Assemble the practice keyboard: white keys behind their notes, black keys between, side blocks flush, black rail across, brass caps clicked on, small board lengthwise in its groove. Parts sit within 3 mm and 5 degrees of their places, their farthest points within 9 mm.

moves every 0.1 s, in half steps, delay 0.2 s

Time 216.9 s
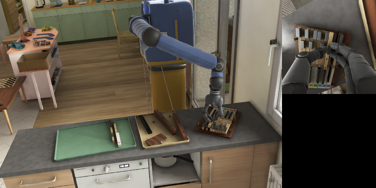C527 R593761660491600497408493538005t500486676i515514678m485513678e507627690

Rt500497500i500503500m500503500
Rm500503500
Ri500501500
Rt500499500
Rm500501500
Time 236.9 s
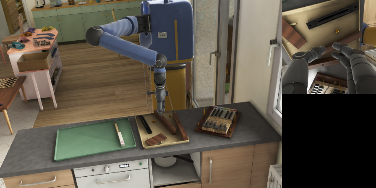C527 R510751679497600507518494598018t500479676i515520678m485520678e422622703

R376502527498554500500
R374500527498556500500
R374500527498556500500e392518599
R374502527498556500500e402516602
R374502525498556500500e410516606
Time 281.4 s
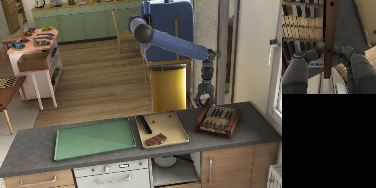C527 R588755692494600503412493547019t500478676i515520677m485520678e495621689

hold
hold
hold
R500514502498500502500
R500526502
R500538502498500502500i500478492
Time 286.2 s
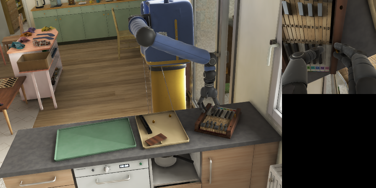C527 R594761689498600501412498547030t500473677i515524678m485525678e499626689

R462428502500492498500i500498498m500499499
R428438501500484500500i500495498m500497498e428446505
R395466499500478500500i500496498e404460506
R377492496500474502500m500498498e394476507
R369506493502474502500i500499499e386486510
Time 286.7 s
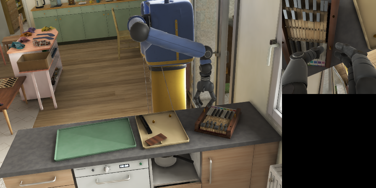C527 R586748689499600500409499542032t500473677i515528679m485528680e488616689

R371506495502474502500
R371504497500472504500
R373504497500472504500
R373504497500474504500e392488529
R371504497500474504500e393486535
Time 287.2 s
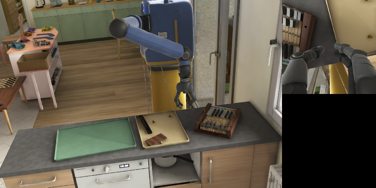C527 R551748687498600500402498518029t500473677i515526678m485525678e457610693

R371504497500472504500e395488539
R371506495500472504500e394494543
R373504495500474502500e396494549
R373506497500474502500e395506553
R383512498498474504500e389544552
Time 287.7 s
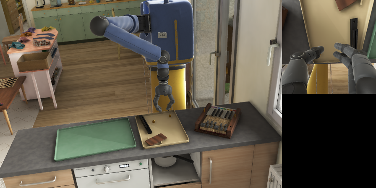C527 R516750686497600500400496493029t500473677i515526678m485525678e428607703

R399524496498478504500e390580549
R431542497498486502500e429580531
R466556499e473558509
R494548501500498502500
R504534502
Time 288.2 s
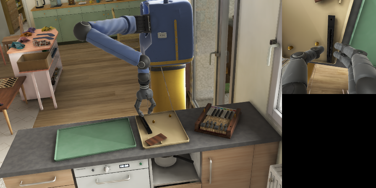C527 R486756684496600499404496472029t500473677i515526678m485525678e401618716

R504518502
R500510504
hold
R500500502
hold
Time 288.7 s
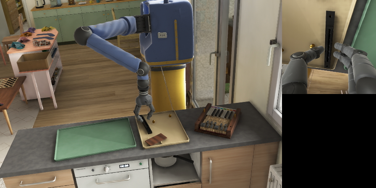C527 R485765684495600499404495472029t500473677i515526678m485525678e402624715

R504498502
hold
hold
R502506504
R503514506
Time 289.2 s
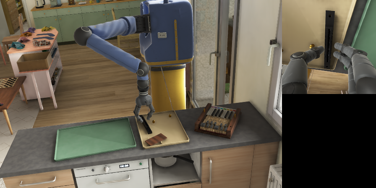C527 R485766684495600499404495472029t500473677i515526678m485525678e402624714

R502522504498500500500
R502524502
R502520502
R502512502e492528503
Re490526505
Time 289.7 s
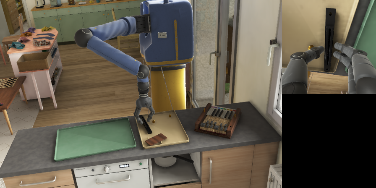C527 R485770684495600498404495472029t500473677i515526678m485525678e402627714

hold
hold
Rt500505500i500496500m500496500
R502498502i500495500m500495500
Rt500505500i500495500
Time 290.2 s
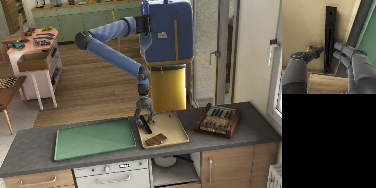C527 R485772685495600498404495472029t500473677i515526678m485525678e401631714

Rt500505500i500495500m500495500
Rt500505500i500495500m500495500
Rt500501500i500499500m500499500
R502496502t500505497i500496498m500497498
R502488502t500507497i500494498m500495498
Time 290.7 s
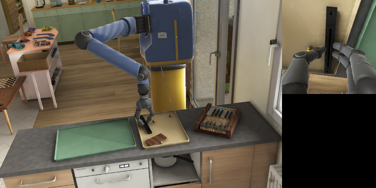C527 R485772684495600498404495472018t500479677i515520679m485520679e401631714

R502478502
R502462502t500507499m500494499
R502452504t500508498i500494498
R504454504i500493498m500493498
R504464504t500509497
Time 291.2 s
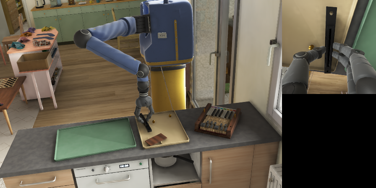C527 R485767684495600498404495472016t500481677i515519678m485520678e400628715

R502480502
Rt500510496i500491497m500491497
Rt500511496
hold
R502494502t500512495i500490496m500490496
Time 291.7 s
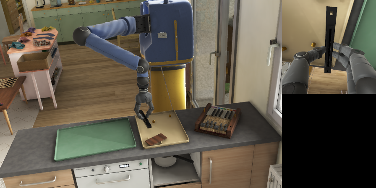C527 R485761684495600498404495472015t500481677i515519678m485519678e399624716

R502482504e500488502
R502466504t500514494i500488496m500489496
R506446501500502500500
R516436502500508500500t500515494i500487496m500488496
R554446500500528500500
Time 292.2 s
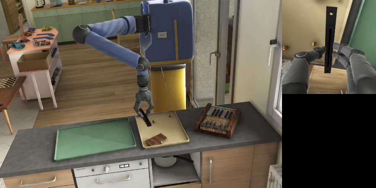C527 R485756685495600498404495472015t500481677i515519678m485519678e399621717

R596468498502550500500t500517493i500486495m500486495e575494450
R624490496502564500500e598506436
R636496494502572500500t500518492i500485494m500485494e606514435
R634496496500572500500e605520441
R633496499500574498500t500519492i500484494m500484494e603522449
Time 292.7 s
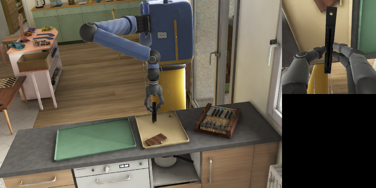C527 R503748684495600500400495504015t500482677i515519678m485519678e413617708

R633498501500574498500t500520491
R633496499500572498500i500483493m500483493e613506460
R635498498500572498500t500521490i500482493e619494466
R636496496498572500500e616506470
R635498498498572500500t500523489i500481492m500481492e620498478
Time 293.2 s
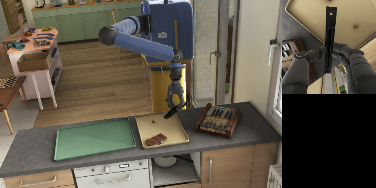C527 R542748683497600503429495571014t500482676i515519678m485519678e443621695

R633498499498572498500e615496484
R632494497498572498500e607516487
R631496499500572498500t500525488i500479491m500480492e601538490
R626498497500570498500e612512499
R618500498498564500500t500526487i500478491m500479491e611498505
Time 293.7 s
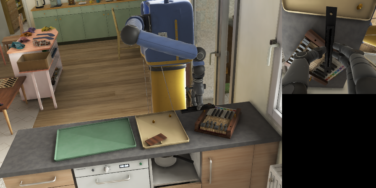C527 R578747681499600504489496599014t500482676i515519678m485519678e476621689

R604494499498556500500e591512505
R582498500498546498500t500527486i500477490m500477490e565526503
R558500498498534498500
R540502500498522498500
R522504502500512498500
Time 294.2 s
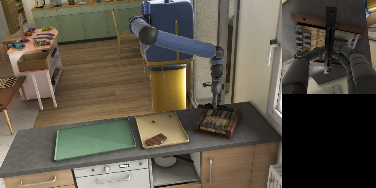C527 R606748680500600503540497592014t500482676i515519678m485519678e502624689

R510504503500506500500
R504502502
hold
hold
hold
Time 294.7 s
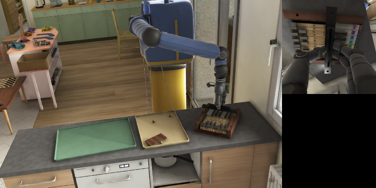C527 R610749680501600503548497588014t500482676i515519678m485519678e507627690

hold
hold
R498496502
hold
hold
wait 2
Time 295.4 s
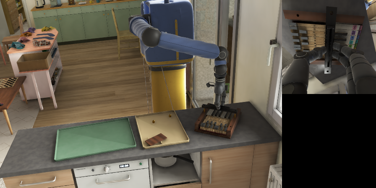C527 R609749680501600503547497588014t500482676i515519678m485519678e507627690

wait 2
R502506504
R504514504502500500500
R504518504
R502516502
R500514502
R500510502
hold
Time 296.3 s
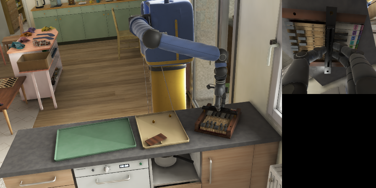C527 R610752680501600504547496588014t500482676i515519678m485519678e508630690

R502500502
Ri500476489
hold
R500500504
R500508504
R500516502
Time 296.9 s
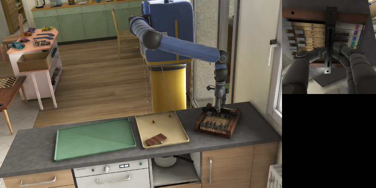C527 R610754680501600504547496588014t500482676i515519678m485519678e508631689

R502516502
R502512502500500498500t500521491i500482493m500482493
R502506502t500507497i500494498m500494498
Rt500499500i500501500m500501500
Rt500498500i500502500m500502500
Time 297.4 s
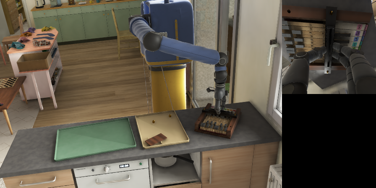C527 R610758680501600504547495588014t500482676i515518678m485519678e508634689

Rt500497500i500503500m500503500
hold
Ri500502500m500502500
Rm500501500
hold
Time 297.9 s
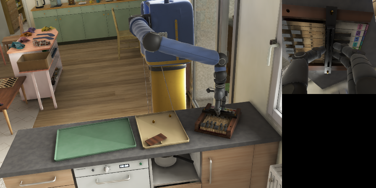C527 R610759680502600504547495588021t500478676i515522678m485522678e507634689

Rm500499500
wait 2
R500484502
R498468502t500502500i500496500m500497500
R490450503t500509497i500493498m500493498
R474442505t500501500i500497500m500498500e472460499
R438454506t500506498i500495498m500495498e441462496
R405478512t500496502i500501501m500501501
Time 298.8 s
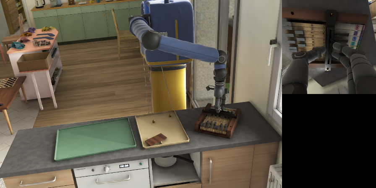C527 R610754680502600504547495588019t500479676i515521678m485521678e505631689

R379494512500500500500
R370502511
R368504511500500502500e380494504
R373504513m500501500e382492510
R373504513500500502500e383494516
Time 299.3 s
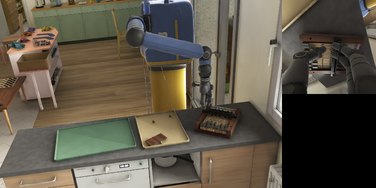C527 R583747682502600503547496588016t500480677i515519678m485518678e480625688

R373504513
R373504513500500502500
R371504513
R373504513e379496540
R373504513498500502500e380494546
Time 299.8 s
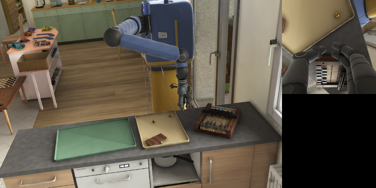C527 R548749685502600503547497588017t500479677i515519678m485519678e447623693

R373504513e383498552
R374506511e383502558
R386522510e397514555
R406538510e422524544
R446552505
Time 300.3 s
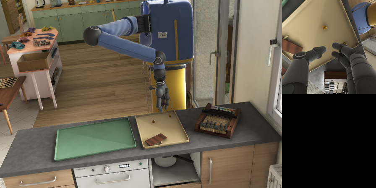C527 R517750688502600501547498588017t500479677i515519678m485519678e415622706

R480560504
R500550500
R502534502
R502518502498500500500
R500510504
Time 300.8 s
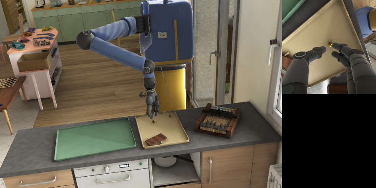C527 R500763689501600502547497588017t500479677i515519678m485519678e405631711

hold
hold
hold
hold
hold
R504496502
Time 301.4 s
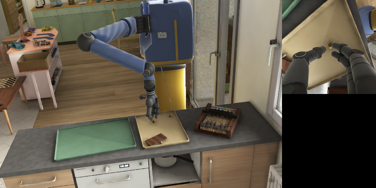C527 R500767689501600502547498588017t500479677i515519678m485519678e405633711

hold
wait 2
R505506506
R505514510
R503522508
R502524504
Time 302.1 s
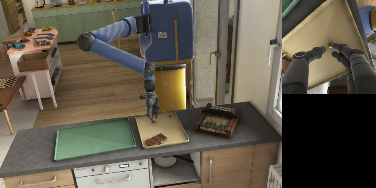C527 R500768689501600502547498588017t500479677i515519678m485519678e406633711

R502520504e504514498
R502512504e504506498
hold
R502500502
hold
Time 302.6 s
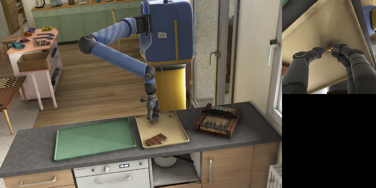C527 R500774690501600502547498588017t500479677i515519678m485519678e407636710

Rt500505500i500496500m500496500
Rt500506500i500495500m500495500
Rt500506500i500495500m500495500
Rt500506500i500495500m500495500
Rt500501500i500499500m500495500
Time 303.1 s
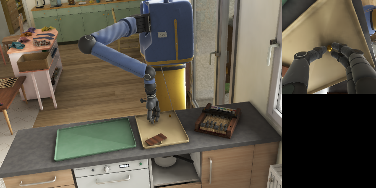C527 R500774690501600502547498588011t500483677i515516678m485517678e407637710

Rm500495500
Rt500499499m500495500
Rt500504499i500497499m500499500
Rt500507498i500495498m500499499
Rt500508498i500494498
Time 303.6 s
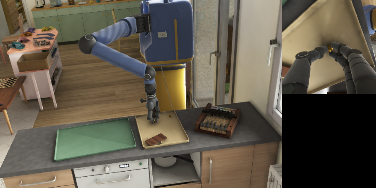C527 R500774690501600502547498588006t500484677i515515679m485511678e407637710

R502496502m500497499
R502488502i500493498m500497499
R502478502
R500466504
R500458504
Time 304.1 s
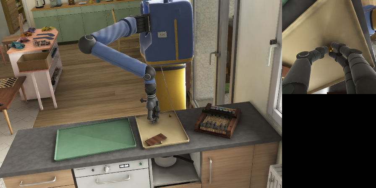C527 R500773690501600502547498588002t500487677i515515679m485510678e407636710

R502460502i500493497
R502470502t500506497
R502480502
Rm500497498
hold
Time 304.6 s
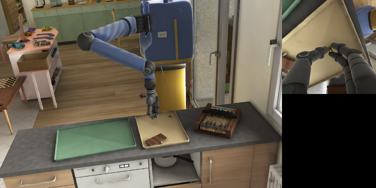C527 R500765690501600501547498588002t500487677i515514679m485509678e405631711

R502498502
R502496502i500492497m500498499
R502484502
R502468502t500507497
R502446504
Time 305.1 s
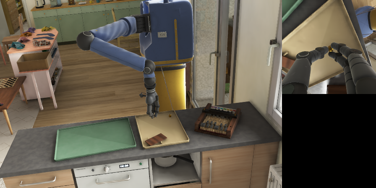C527 R500764690501600502547498588002t500487676i515515679m485509677e405631711

R508434503
R544442494e529466485
R585462487e568478459
R617482482e601494442
R629494479e613504440
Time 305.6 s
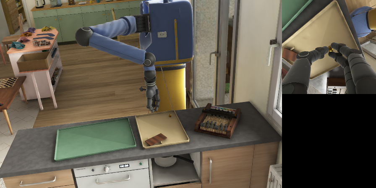C527 R503751689502600501547498588002t500488676i515515679m485509677e406624711

R633496481e615504446
R631496483e614510452
R629496483e612514458
R631496481e617510464
R631500481e618514470
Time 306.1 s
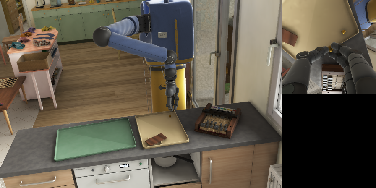C527 R536749684501600502547498588002t500488676i515515679m485509677e437623696

R633496480e618512476
R631498481e619512482
R633500480e621514488
R631498481e620514494
R629496481e625510501
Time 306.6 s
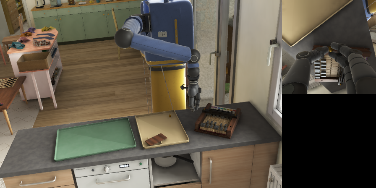C527 R568749679501600502547498588002t500488676i515515679m485509677e470625688

R631496481
R631496481t500506498i500491497
R625498479
R617498482
R597498484e599508524
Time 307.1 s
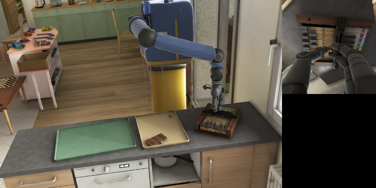C527 R606749672501600502547498588002t500487676i515515679m485509677e504628689

R579498488
R555502490
R534506497
R516508498
R504508502
